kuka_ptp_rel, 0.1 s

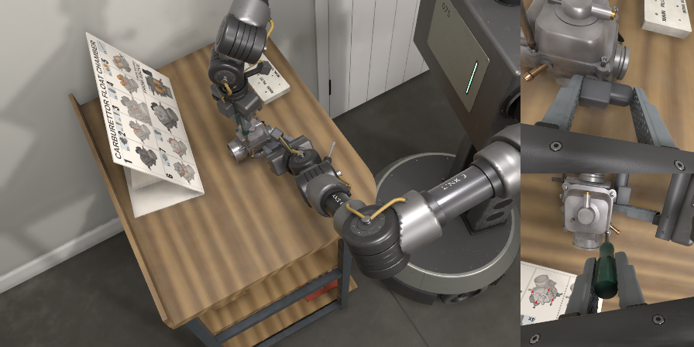R joints 114 4 -118 75 -71 30 127, 594 -87 970, 0 0 -100, -56 83 0, 18. L joints 85 17 -118 100 -6 -10 -94, 523 -86 834, 19 -79 -58, -97 -24 0, 50. Torso joints 672. Base. Camera 623 654 1989, -3 -50 -86, -96 26 -12

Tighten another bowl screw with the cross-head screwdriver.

R: PTP_REL {A1 -0.11, A2 -0.02, A3 -0.02, A4 -0.03, A5 0.05, A6 -0.08, A7 0.00}
R: GRIP(8.2)
L: GRIP(40.9)
